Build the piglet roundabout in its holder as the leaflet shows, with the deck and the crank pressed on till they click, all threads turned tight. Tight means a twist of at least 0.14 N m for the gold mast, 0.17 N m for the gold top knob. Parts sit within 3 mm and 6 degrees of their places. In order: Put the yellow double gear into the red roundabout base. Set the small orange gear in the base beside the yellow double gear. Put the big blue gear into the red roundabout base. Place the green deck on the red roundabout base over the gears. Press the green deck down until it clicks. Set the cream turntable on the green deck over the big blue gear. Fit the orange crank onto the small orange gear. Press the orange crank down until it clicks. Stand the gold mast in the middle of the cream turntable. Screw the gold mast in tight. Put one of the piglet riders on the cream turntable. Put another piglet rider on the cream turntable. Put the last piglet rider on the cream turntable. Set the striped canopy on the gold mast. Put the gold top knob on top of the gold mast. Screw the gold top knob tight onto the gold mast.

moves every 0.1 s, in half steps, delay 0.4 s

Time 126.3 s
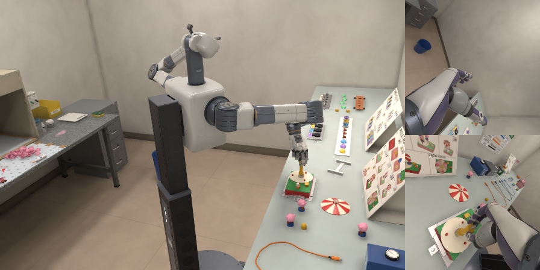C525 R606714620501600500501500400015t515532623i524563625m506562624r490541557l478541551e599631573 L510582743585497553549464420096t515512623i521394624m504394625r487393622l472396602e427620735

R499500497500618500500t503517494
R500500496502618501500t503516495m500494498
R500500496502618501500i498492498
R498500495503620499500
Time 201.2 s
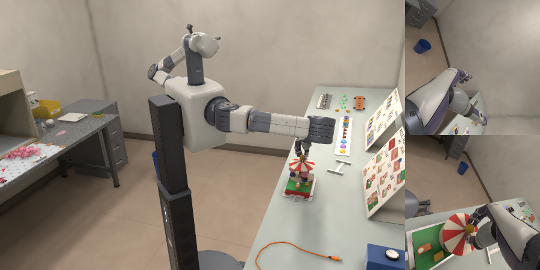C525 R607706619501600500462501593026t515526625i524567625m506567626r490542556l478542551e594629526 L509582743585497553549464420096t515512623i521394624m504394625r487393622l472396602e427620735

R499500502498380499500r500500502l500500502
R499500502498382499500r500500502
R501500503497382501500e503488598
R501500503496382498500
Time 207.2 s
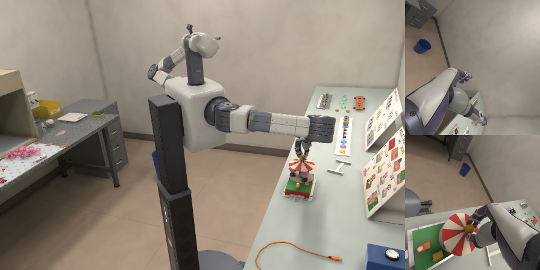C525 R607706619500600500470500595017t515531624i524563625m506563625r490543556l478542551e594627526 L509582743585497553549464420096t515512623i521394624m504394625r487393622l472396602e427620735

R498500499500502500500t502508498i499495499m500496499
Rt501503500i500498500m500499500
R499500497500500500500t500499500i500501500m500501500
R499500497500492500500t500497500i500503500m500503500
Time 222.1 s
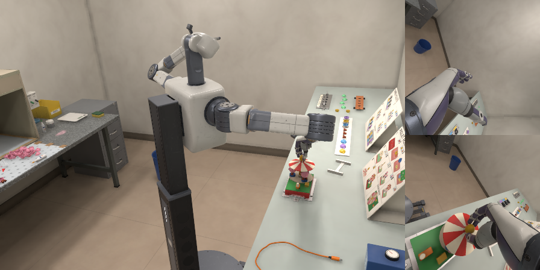C525 R606707619500600500481500598023t513529624i524567625m506567625r490543556l478542551e593625524 L509582743585497553549464420096t515512623i521394624m504394625r487393622l472396602e427620735

Rl500500502
Rr500500504l500500502
hold
Rr500500502
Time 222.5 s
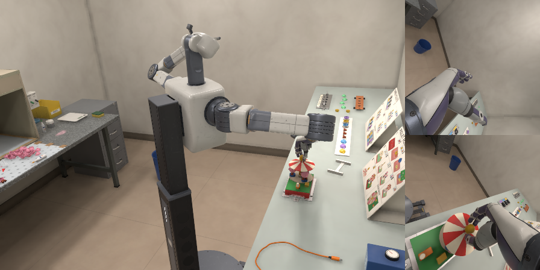C525 R606706619500600500481500598029t514525624i524570625m506569625r490540560l478540555e593625524 L509582743585497553549464420096t515512623i521394624m504394625r487393622l472396602e427620735

R498500499503486490500t501498500i500501500m500501500l501500501
R496500498509464473500r500500501
R494502495515444458500l500500501
R494504495521436455500m500501500l500499501
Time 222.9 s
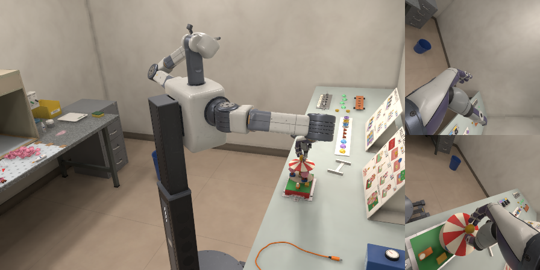C525 R606706619500600500481500598029t514525624i523569625m506569625r490540565l478540558e593625524 L509582743585497553549464420096t515512623i521394624m504394625r487393622l472396602e427620735

R495504493525436457500
R497504492529438461500
R498504490530440464500
R500506491532444469500
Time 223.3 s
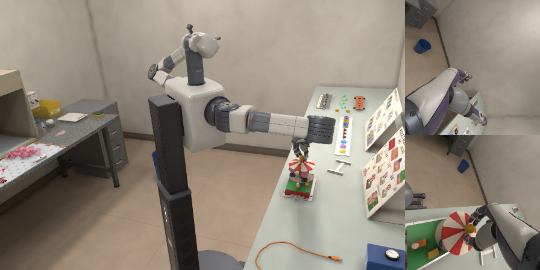C525 R606707619518598508458500591032t515523624i523570625m506570625r490540566l478540559e593627522 L509582743585497553549464420096t515512623i521394624m504394625r487393622l472396602e427620735

R501506494531448476500
R503506495531452480500
R503504495529456484500
R503504495527462487500
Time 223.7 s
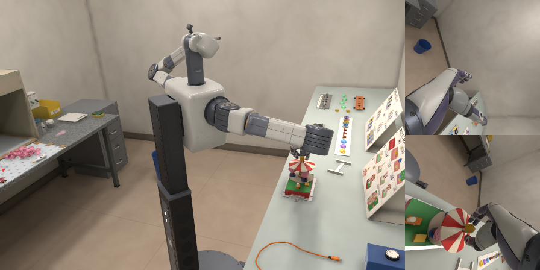C525 R606707618532588536426500567032t515523624i523570625m506571625r490540566l478539559e589633516 L509582743585497553549464420096t515512623i521394624m504394625r487393622l472396602e427620735

R505502496523468490500
R504502497520474492500
R503502499514482494500
R500502500508488497500
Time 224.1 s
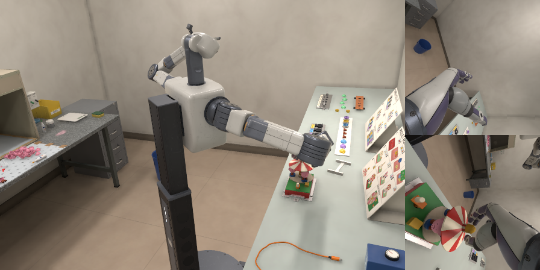C525 R606707618527573563408500539032t515523624i523570625m506571625r490540566l478539559e585642512 L509582743585497553549464420096t515512623i521394624m504394625r487393622l472396602e427620735

R500502500505492498500t500510500i500489500m500488500
hold
Ri500493500m500496500
Rt501509497i499497498m500497497r500500499
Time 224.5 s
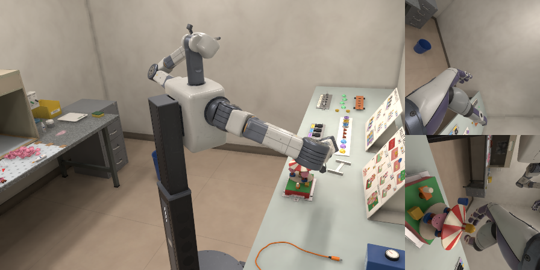C525 R606707618521565573404500527032t515523624i523570625m506571625r490540566l478539559e584645513 L509582743585497553549464420096t515512623i521394624m504394625r487393622l472396602e427620735

Rt503526489i498489495m500489493r500500497l501501498
Rt505539479i497481491m499481489
Rt503531485i498484493m499484492r500500497l501501497
R498500499500502500500t502526489i498486495m499486494r500500497
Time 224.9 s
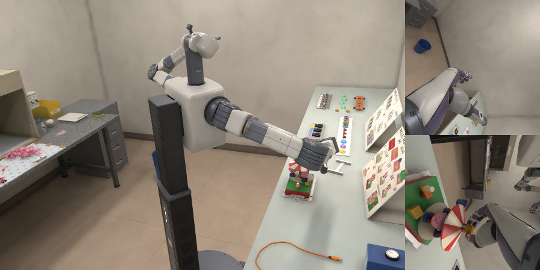C525 R606707618519564575403500525019t515529625i524563626m506564626r490540566l478539559e584645513 L509582743585497553549464420096t515512623i521394624m504394625r487393622l472396602e427620735

R498500499500510500500t502525489m500487494r500500497l500500498
R496502500500522500500t503528487i497485494m500486493r500500497l500500498
R496502500498532499500t502525490i498487496m500488495r500500497l500500498
R493502501498538499500t503529487i498485495m500486494l500501498
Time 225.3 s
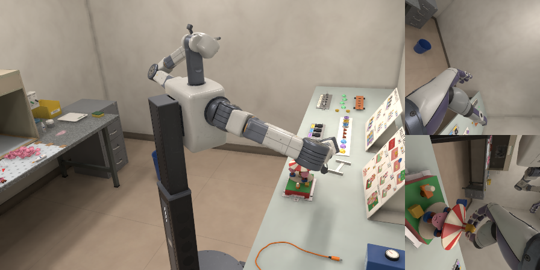C525 R606707618519564575403500525016t516533623i524563624m505563624r490540563l479540556e584645513 L509582743585497553549464420096t515512623i521394624m504394625r487393622l472396602e427620735

R495502502500540500500t505533484i498483494m500484493r500501497l500501498
R495504502500542500500t506538480i497482493m500483492l500501498
R496504503500542500500i497483493l500501498
R497504501500542500500r500501499
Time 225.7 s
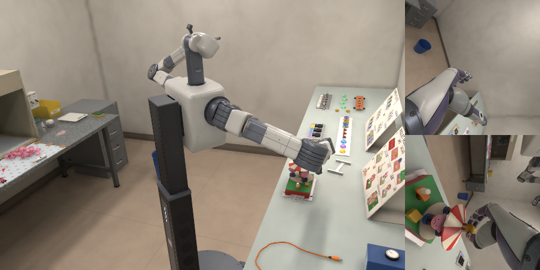C525 R606707618530564571408500539016t514532623i523563624m506563624r490540559l479540554e583645510 L509582743585497553549464420096t515512623i521394624m504394625r487393622l472396602e427620735

R497502501500538500500
R497502501500532500500
R495502504500526500500t509539479i497485495r499502499
R495502504501524498500e545416544
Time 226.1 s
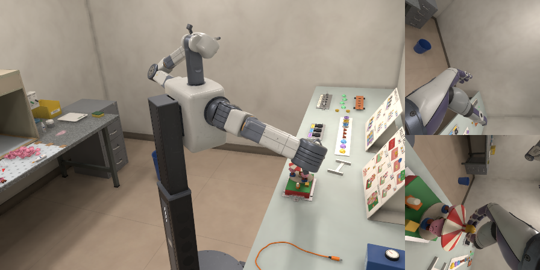C525 R606708619547564561421500561016t513531623i523561624m507563623r490541557l478542551e580642506 L509582743585497553549464420096t515512623i521394624m504394625r487393622l472396602e427620735

R495500504501528498500
R502502501498536499500
R504502500498542499500t511540479i498486495m498485494
R502502501498542499500e528472555
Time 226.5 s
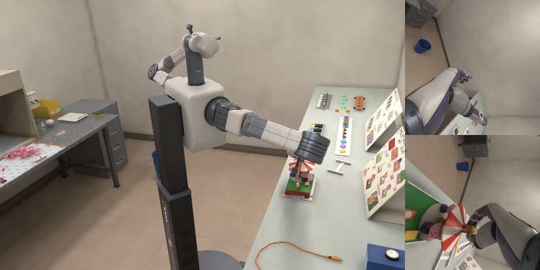C525 R605708619557565551434499575016t512530624i523560624m507562623r490543556l478542551e582636507 L509582743585497553549464420096t515512623i521394624m504394625r487393622l472396602e427620735

R501502503498542499500e522496545
R499502502496542498500e517514536
R500502500496530498500t510539479i498486494m499486494
R502502501t508532486i498489496m499488495
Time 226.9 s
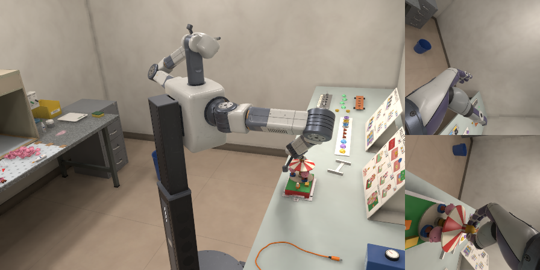C525 R605708619567564538452498588016t512530624i523560624m507562623r490543556l478542551e591621518 L509582743585497553549464420096t515512623i521394624m504394625r487393622l472396602e427620735

Rt503512496i499496498m500495498
Rt500498500i500501500m501500500
Rt500497500i500503500m501502500
R504502500500502500500t500495500i500505501m500504500
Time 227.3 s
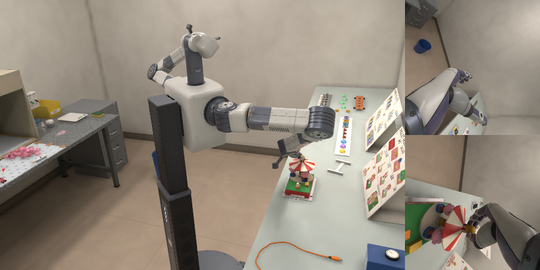C525 R605708619573565522472500596015t513532623i523560624m505563624r490543556l478542551e594621525 L509582743585497553549464420096t515512623i521394624m504394625r487393622l472396602e426620735

Rt501491500i500509501m500507500r500499502l500499501
Rt501494501i500510501m500508501r500498506l501498505
Rt501497501i500508501m500505502r500498504l500498504
Ri500501500m500499501r500499506l501499506
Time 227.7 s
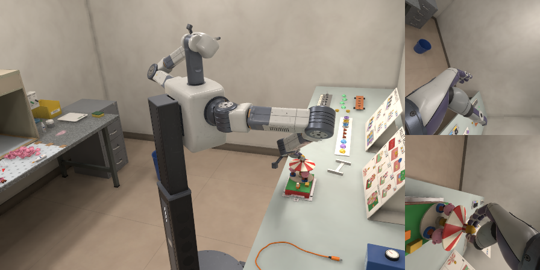C525 R605707619574564521473500596020t513529623i523563624m506566624r490543556l478542551e594621525 L509582743585497553549464420096t515512623i521394624m504394625r487393622l472396602e426620735

Rt501501500i501498500r500499505e493520483
Rr500499505l501500504e483540464
Ri500498500r500500502e477552454
Rr500500501e475552457
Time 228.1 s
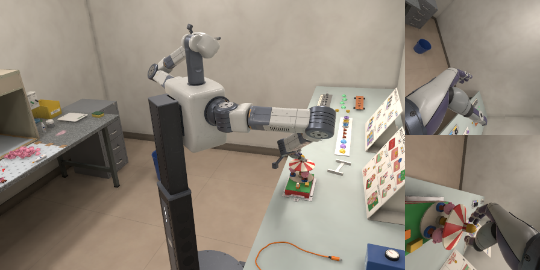C525 R605708619574564520473500596036t514522624i523573625m506574625r490541560l478540555e594621525 L510582743585497553549464420096t515512623i521394624m504394625r487393622l472396602e426620735

Re473554461
Re473552465
Re472550467
Re474546473
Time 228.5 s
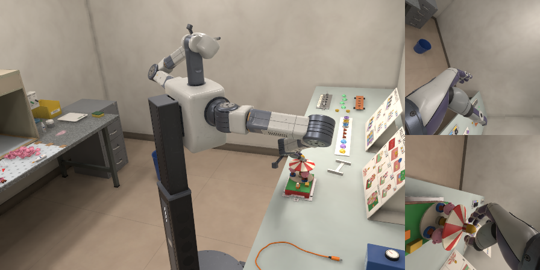C525 R605708619574565520473500596033t515523624i524570625m506571625r490540566l479539560e591629518 L509581743585497553549464420096t515512623i521394624m504394625r487393622l472396602e427620735

Re473546474
Re473546479
Re472546481
Re473544483
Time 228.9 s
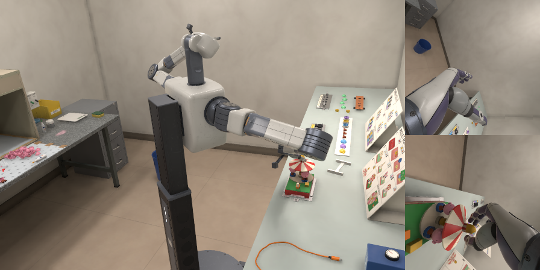C525 R605708619574565520473500596032t515523624i523570625m506571625r490540566l479539560e587636514 L509582743585497553549464420096t515512623i521394624m504394625r487393622l472396602e427620735

Re473542486
Re472542488
Re471542487
Re469544490
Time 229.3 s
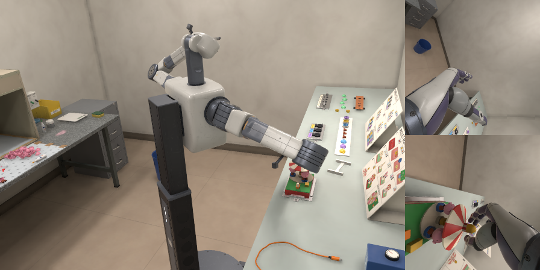C525 R605708619574565520473500596032t515523624i523570625m506571625r490540566l479539560e582645509 L509582743585497553549464420096t515512623i521394624m504394625r487393622l472396602e427620735

Re468544492
Re467546494
Re464548495
Re463550497
